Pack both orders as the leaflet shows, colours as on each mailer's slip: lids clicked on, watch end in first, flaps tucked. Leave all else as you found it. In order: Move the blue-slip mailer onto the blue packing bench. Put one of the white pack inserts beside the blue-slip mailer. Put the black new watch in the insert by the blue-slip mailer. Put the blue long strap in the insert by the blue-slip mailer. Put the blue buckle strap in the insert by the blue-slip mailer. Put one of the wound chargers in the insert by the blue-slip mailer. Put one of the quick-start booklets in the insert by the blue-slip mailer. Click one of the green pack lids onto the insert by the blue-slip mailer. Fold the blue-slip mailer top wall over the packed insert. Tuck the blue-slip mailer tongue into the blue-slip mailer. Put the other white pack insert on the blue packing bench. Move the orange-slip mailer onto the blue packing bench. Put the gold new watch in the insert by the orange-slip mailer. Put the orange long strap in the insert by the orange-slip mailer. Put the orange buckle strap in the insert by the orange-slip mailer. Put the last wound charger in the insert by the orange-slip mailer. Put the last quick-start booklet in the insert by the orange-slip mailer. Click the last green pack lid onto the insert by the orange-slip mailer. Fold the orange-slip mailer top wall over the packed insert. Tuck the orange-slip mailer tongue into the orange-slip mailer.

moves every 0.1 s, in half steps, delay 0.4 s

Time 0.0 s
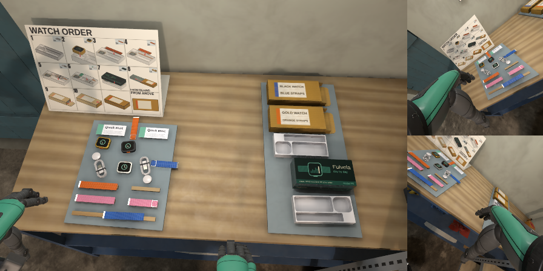C562 R503681256500600500502500600096t515488623i521606624m504606625r487607622l472604602e550664168 L401659280500600500497500400096t515512623i521394624m504394625r487393622l472396602e331653232

hold
R502498501
R508498502501502503500
R518496505501504505500
R529492510505506507500e513528505
R538492515506510510500e519540511
R545494521506512513500e521546516
R550498526505512515500e520550521
R551502532504510514500e522552531
R550510538502510513500e520552541
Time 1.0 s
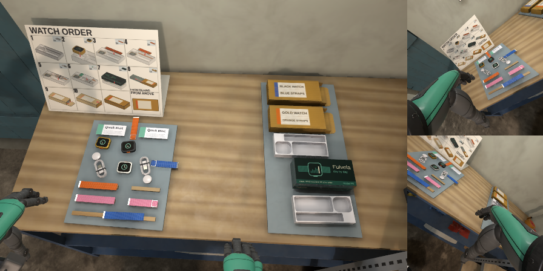C562 R506680258496600502505499600096t515488623i521606624m504606625r487607622l472604602e552667168 L401659280500600500497500400096t515512623i521394624m504394625r487393622l472396602e331653232

R543514545500510512500e518550549
R534518549498510508500e514544561
R524518555495508504500e510534570
R515516559496506500500e505522572
R507514560494506494500e498512575
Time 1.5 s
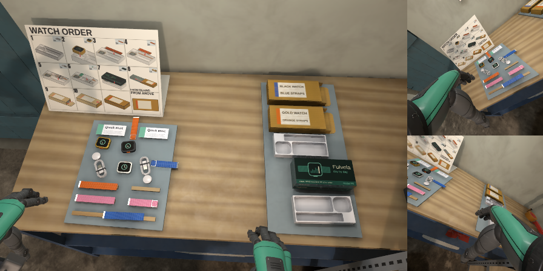C562 R519680265483598507516495599096t515488623i521606624m504606625r487607622l472604602e557681175 L401659280500600500497500400096t515512623i521394624m504394625r487393622l472396602e330653232

R499510557494506490500e494500570 Le499498497
R497504554494506487500e493490565
R495496548496506484500e488478558 Le499498497
R494494543497506482500e486476549
R497490533498508483500e487476539 Le502504504
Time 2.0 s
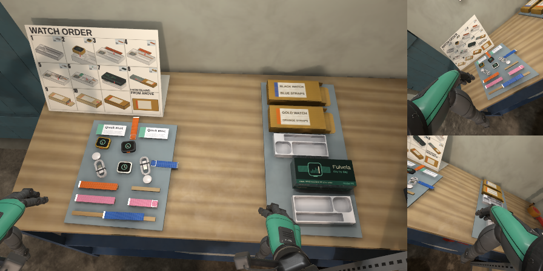C562 R526685280479598505523500597096t515488623i521606624m504606625r487607622l472604602e559689193 L401659280499600500497500400096t515512623i521394624m504394625r487393622l472396602e331653232

R498490527498506483500e488476530
R501490519499506486500e489480524
R500490512501504491500e492484514
R501496505500502496500e497492505
hold
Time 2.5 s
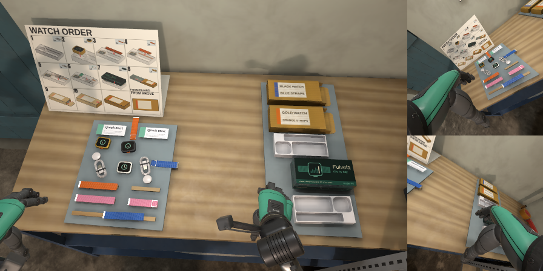C562 R526684292492600501529502596096t515488623i521606624m504606625r487607622l472604602e557684208 L401659280499600500497500400096t515512623i521394624m504394625r487393622l472396602e330652232

hold
hold
hold
R498494499 L499494497e503506511
R498478496e497506514 L501480494502500501500e514520540
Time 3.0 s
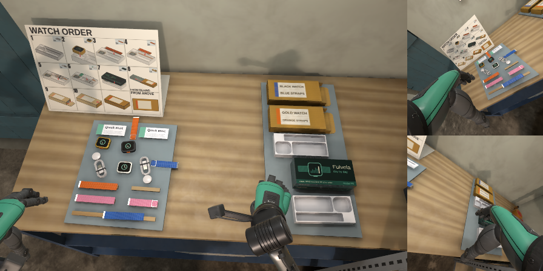C562 R526683296500600500532500595096t515488623i521606624m504606625r487607622l472604602e555680211 L401659280499600500497500400096t515512623i521394624m504394625r487393622l472396602e331653232

R499464495502500501500e491512527 L501466494e525526561
R499466497e488512530 L499462497e526514547
R500478500e482516531 L499476502498500499500e514500520
R500498504497500501500e480532535 L499498506e505502507
Re486526524 L500504507
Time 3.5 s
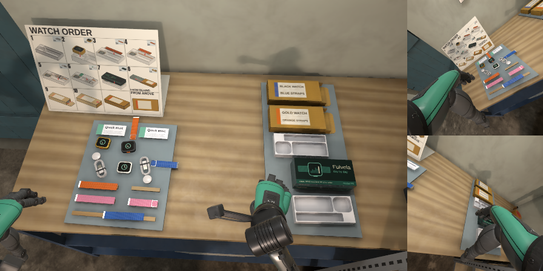C562 R526680295500600500531499595096t515488623i521606624m504606625r487607622l472604602e555681213 L401656279499600501497501400096t515512623i521394624m504394625r487393622l472396602e332655236

R501506503
hold
hold
hold
B503496503
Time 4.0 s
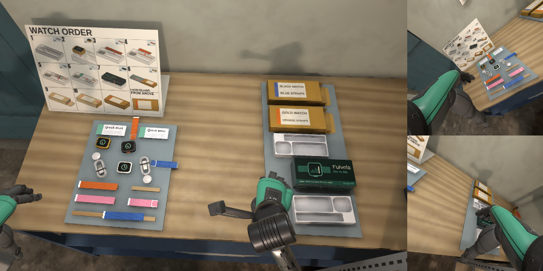C562 R526677296499600500532500595096t515488623i521606624m504606625r487607622l472604602e551686220 L401653280500600500497500400096t515512623i521394624m504394625r487393622l472396602e335656242

B509489508
B516481513
B522474517
B527468522
B531463526
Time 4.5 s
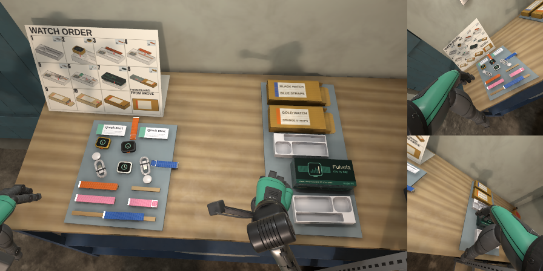C562 R526676297500600500531500595096t515488623i521606624m504606625r487607622l472604602e551686221 L401652280500600500498500400096t515512623i521394624m504394625r487393622l472396602e336656242

B534460528
B535458529
B536458530
B535459529
B533462527
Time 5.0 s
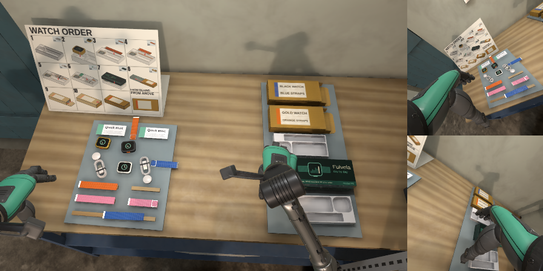C562 R532676318500600500523500597096t515488623i521606624m504606625r487607622l472604602e561686242 L409652292500600500506500400096t515512623i521394624m504394625r487393622l472396602e345656248

B529466524
B524471520
B518478515
B511486510
B505494504
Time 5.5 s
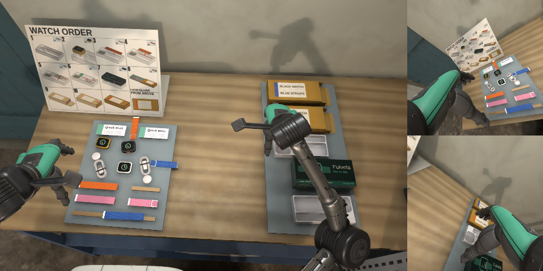C562 R537677347500600500513500599096t515488623i521606624m504606625r487607622l472604602e574686275 L417652308499600500516500401096t515512623i521394624m504394625r487393622l472396602e358656257

hold
hold
hold
hold
hold
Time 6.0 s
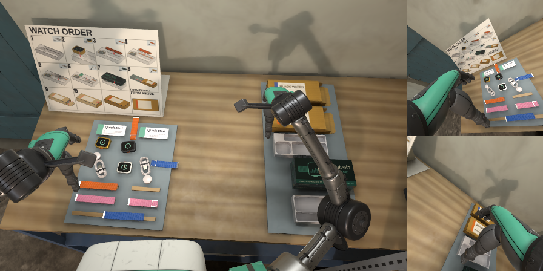C562 R537677357500600500509500600096t515488623i521606624m504606625r487607622l472604602e578686290 L419652314499600500520500402096t515512623i521394624m504394625r487393622l472396602e364656261

hold
hold
R516516537t500502500i500499500r500498500l500499501
R531536575t500508502i500496501m500498500
R535546592500498500500t500504501i500497501m500497500
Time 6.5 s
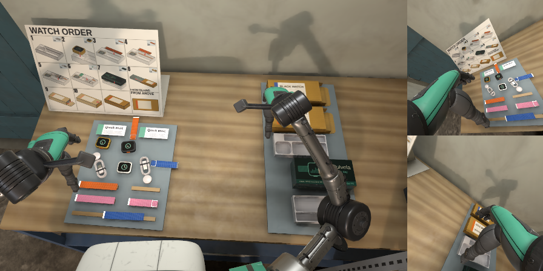C562 R537676357500600500509500600096t515488623i521606624m504606625r487607622l472604602e578686290 L419652314500600500520500402096t515512623i521394624m504394625r487393622l472396602e364656262

R535544592t500499500i500501500m500498500
R536542590t500496499
R536540590501498498500i500501500
R535542592
R535542592
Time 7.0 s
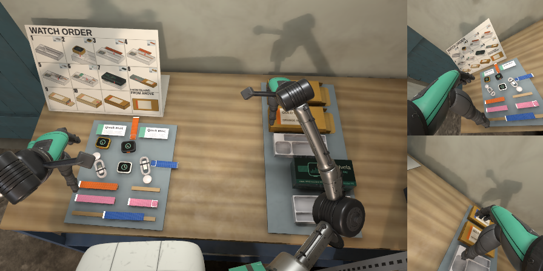C562 R544684372500600499508501600096t515493624i521603625m504604625r488605622l472603603e576688292 L419652314500600500520500402096t515512623i521394624m504394625r487393622l472396602e364656261

R536540590
R533540583503498499500
R527544566
R519546548504500498500
R510530527
